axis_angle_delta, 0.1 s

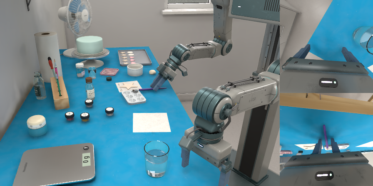R 409 -319 18, 61 -21 -77, 32 95 0, 30. L 724 240 53, 0 0 -100, 0 -100 0, 110. Camera 1172 546 542, -55 -71 -44, -79 61 0

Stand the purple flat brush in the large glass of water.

right position: 0.0 0.0 0.0; rotation: 0.20 0.96 -0.18 0.1; gripper: 0.7
left position: 0.0 0.0 0.0
